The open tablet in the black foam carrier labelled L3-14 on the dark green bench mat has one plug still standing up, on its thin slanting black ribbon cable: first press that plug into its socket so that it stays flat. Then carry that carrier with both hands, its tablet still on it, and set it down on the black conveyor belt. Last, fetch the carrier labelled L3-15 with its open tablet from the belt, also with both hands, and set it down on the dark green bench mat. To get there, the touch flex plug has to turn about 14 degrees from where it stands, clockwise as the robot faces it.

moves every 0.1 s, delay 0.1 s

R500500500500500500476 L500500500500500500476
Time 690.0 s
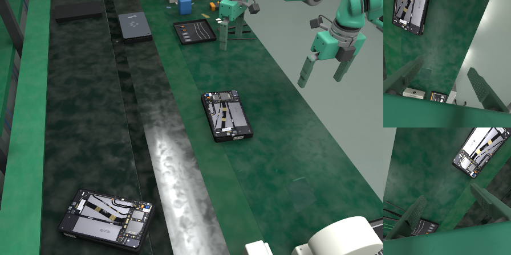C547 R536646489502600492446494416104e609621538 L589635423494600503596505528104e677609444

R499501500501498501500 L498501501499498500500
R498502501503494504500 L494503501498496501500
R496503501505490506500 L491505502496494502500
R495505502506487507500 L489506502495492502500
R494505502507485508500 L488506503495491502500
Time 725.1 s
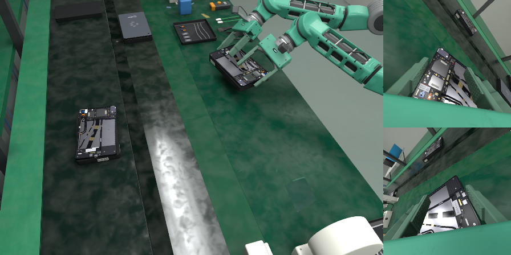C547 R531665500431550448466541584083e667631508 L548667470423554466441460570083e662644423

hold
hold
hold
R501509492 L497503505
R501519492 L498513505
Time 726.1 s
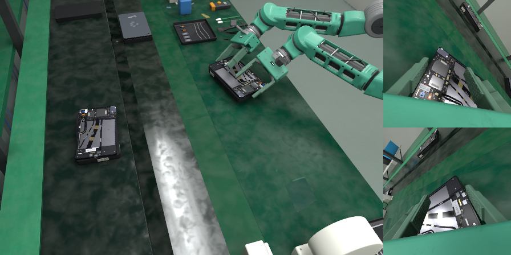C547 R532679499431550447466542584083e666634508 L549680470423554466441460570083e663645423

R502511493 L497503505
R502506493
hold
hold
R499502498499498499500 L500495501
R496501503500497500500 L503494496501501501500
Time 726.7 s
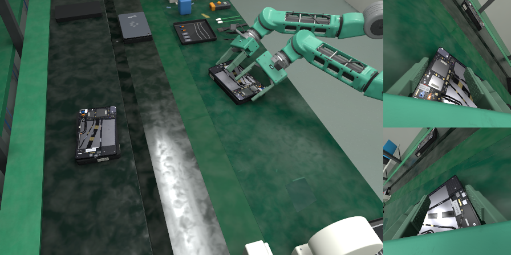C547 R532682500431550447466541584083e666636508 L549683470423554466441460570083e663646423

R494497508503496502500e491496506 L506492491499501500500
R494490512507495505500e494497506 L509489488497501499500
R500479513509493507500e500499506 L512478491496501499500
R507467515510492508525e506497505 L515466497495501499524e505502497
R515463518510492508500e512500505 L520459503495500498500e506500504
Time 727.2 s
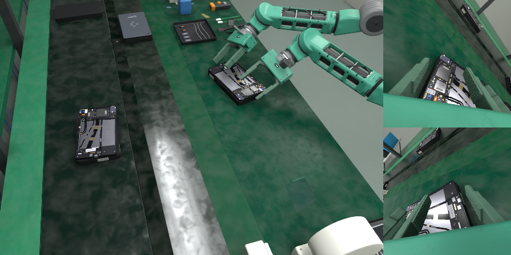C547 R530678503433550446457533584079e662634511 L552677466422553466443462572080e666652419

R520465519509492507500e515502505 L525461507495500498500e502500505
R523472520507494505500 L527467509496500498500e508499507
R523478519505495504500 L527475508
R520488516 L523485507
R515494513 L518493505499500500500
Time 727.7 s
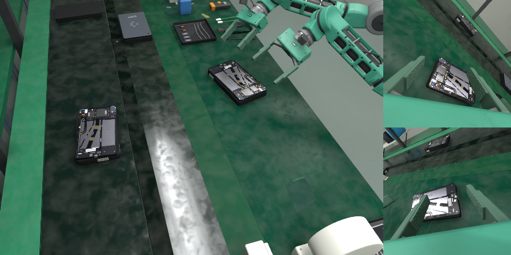C547 R540662513433551445444515582090e670635513 L564659468423553464442468575103e670652421

R508499507 L510498503
hold
hold
hold
hold
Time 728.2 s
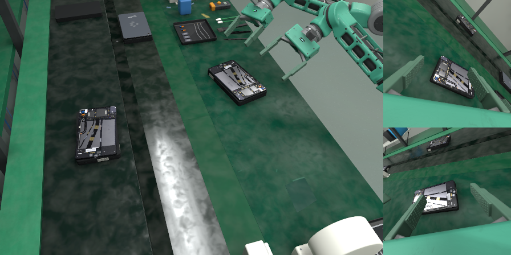C547 R544661516434551445443514581104e673636514 L569657470423552463443469576104e672653421

hold
hold
hold
hold
hold
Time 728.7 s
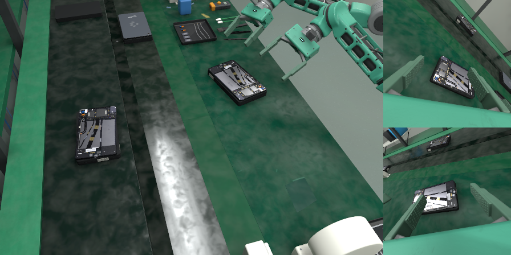C547 R544661516434551445443514581104e673636514 L569657470423552463442469576104e672653421

hold
hold
hold
hold
hold
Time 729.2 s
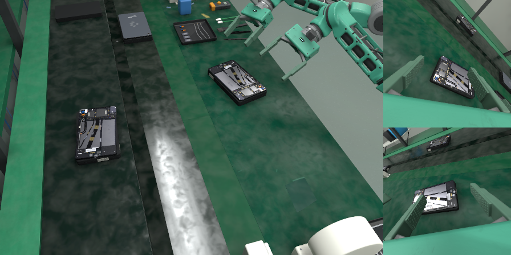C547 R544661516434551445443514581104e673636514 L569657470423552463442469576104e672653421

done
